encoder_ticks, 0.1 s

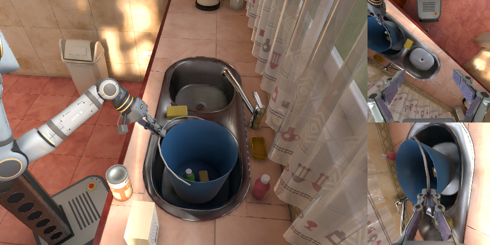R joints -21 11 127 -22 -79 -35, 417 -352 1036, 45 -48 -75, -48 58 -66, 5. L joints 109 -22 5 8 -113 24, 607 -19 1423, 0 0 -100, 0 100 0, 106. Torso joints 913. Camera 146 -854 1708, 40 54 -74, 80 -60 0
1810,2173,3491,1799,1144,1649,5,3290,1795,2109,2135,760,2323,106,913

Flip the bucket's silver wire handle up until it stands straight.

1814,2180,3497,1807,1131,1650,0,3294,1796,2103,2136,763,2322,106,913
